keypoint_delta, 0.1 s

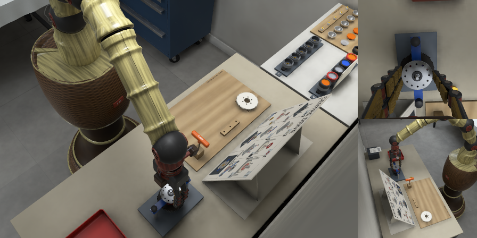R -13 921 359, 0 100 0, -69 0 72, 63. Base. Camera 1039, 1 83 56, 100 -1 0

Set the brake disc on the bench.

R498472503494501508504500493 B500500500
